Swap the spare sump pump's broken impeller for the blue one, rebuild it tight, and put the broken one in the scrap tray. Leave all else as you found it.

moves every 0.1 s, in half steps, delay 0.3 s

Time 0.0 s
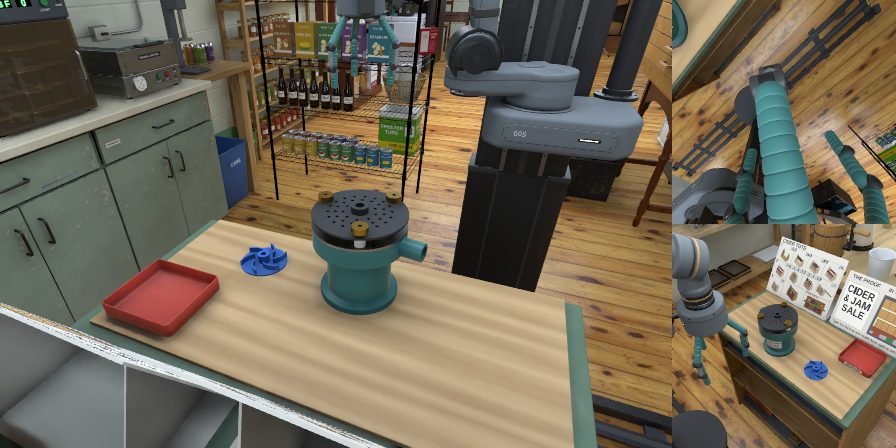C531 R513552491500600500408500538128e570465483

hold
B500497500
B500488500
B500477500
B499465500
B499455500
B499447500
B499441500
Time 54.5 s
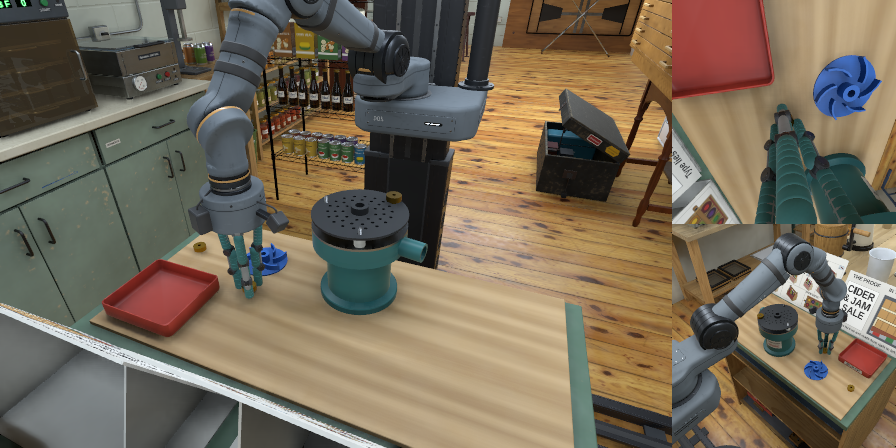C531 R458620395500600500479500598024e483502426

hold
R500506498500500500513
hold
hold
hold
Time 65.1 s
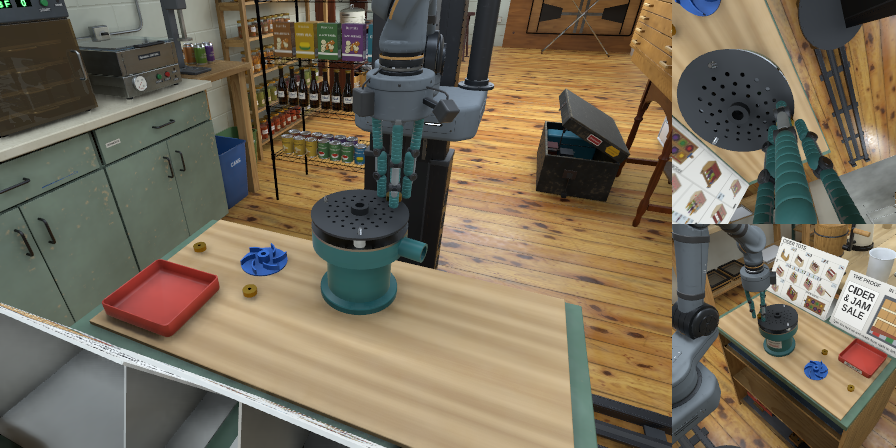C531 R523580407500600500512500599033e535468451

R498500502500382500500
R498498500500382500500
R498498500500380500490
R500498500500380500500
R500498500500382500500
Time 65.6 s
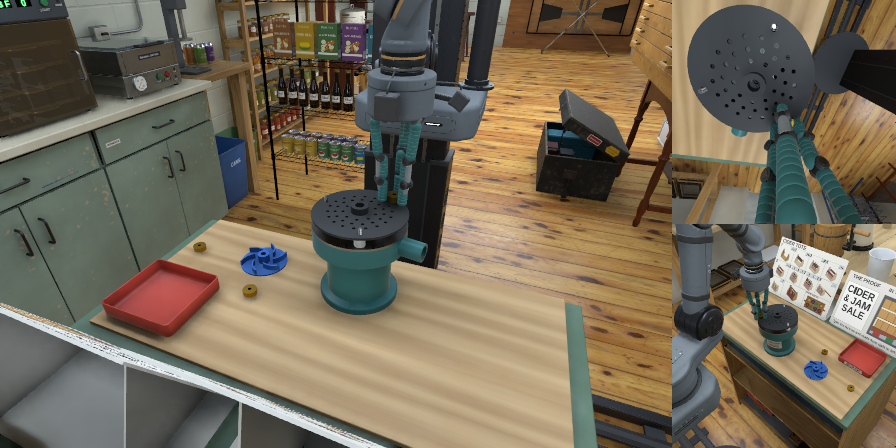C531 R524580407500600500435500576024e532468451

R500498500500382500500
R500498500500382500500
R500498500500380500500
R500496500500380500500
R500496500500382500500
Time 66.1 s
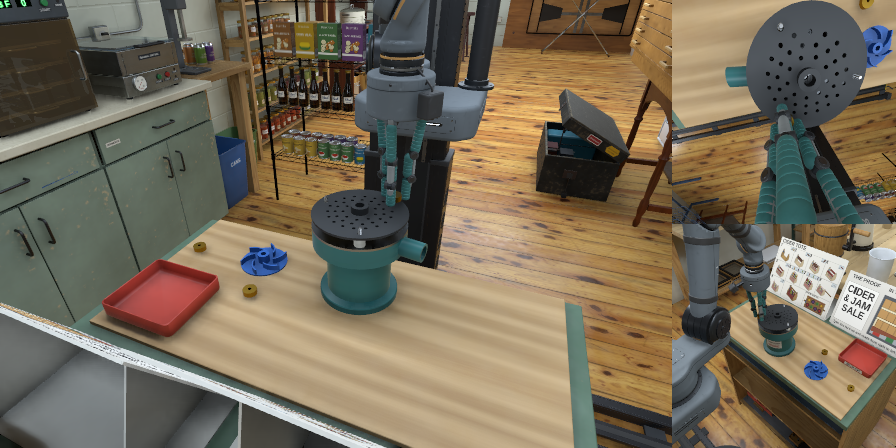C531 R523580407500600500403500476024e527468452

R500496500498382500500
R500496500498380500500
R500496500498380500500
R502496502498382500500
R502496502498382500500
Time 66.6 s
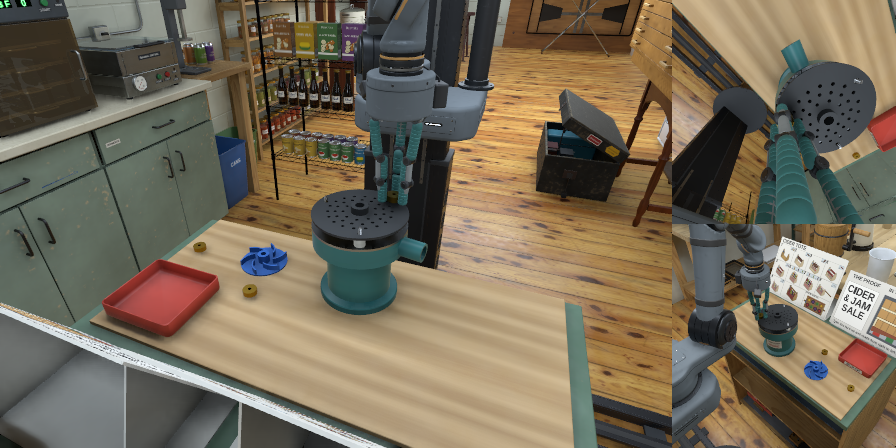C531 R523580407500600500479500402024e523468452

R502496502498382500500
R500494502498390500500
R500494502498430500500
R500494502500474500500
hold
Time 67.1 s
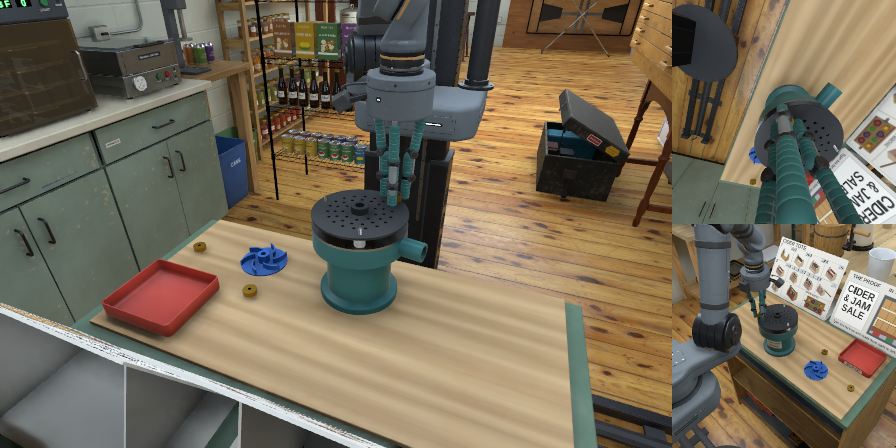C531 R523580407500600500578500438024e520469453

hold
R500496502500504500510
R500498502500514500509
R500498502500554500500
R500500502500596500500
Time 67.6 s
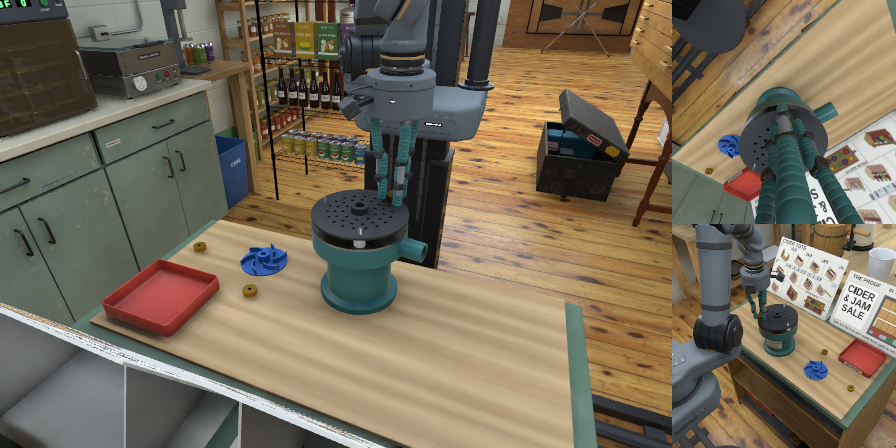C531 R523580407500600500594500465024e519470453

R500502500500616500500
R502502500500618500500
R502500500500618500500
R500500500502620498500e519496495
R500500500502620498500
